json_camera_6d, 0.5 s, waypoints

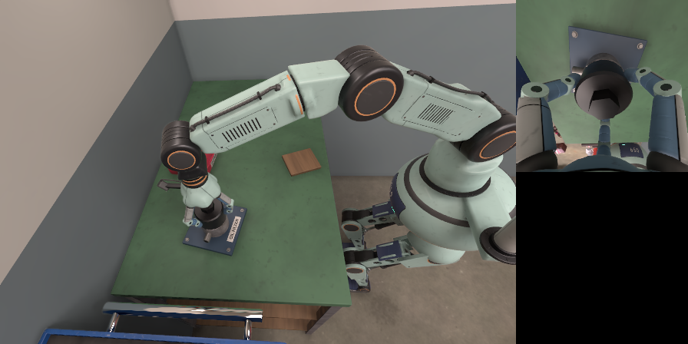R -131 107 658, 6 62 78, 59 -65 48, 71, tips 0 -42 146, 43 18 145, -33 26 145. Base. Camera 671, -6 -62 -78
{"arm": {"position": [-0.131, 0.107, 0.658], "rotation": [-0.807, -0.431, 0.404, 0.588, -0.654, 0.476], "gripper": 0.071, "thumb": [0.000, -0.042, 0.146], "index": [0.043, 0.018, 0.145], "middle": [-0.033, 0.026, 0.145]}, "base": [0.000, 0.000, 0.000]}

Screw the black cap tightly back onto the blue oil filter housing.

{"arm": {"position": [-0.132, 0.111, 0.666], "rotation": [-0.703, -0.530, 0.475, 0.709, -0.578, 0.404], "gripper": 0.056, "thumb": [0.000, -0.012, 0.136], "index": [0.000, 0.000, 0.129], "middle": [-0.001, 0.001, 0.131]}, "base": [0.000, 0.000, 0.000]}
